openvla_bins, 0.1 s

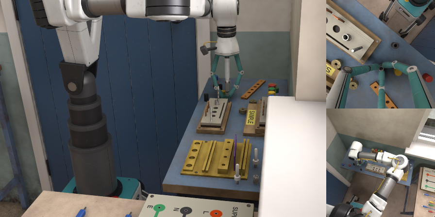R 213 -43 1415, 7 91 41, 12 -41 90, 8, tips 0 -10 200, 12 4 201, -6 7 198. Base. Camera 569, -7 -91 -41

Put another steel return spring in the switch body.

128 128 128 128 128 128 40 128 128 127 129 129 128 128 128 127 128 128 128
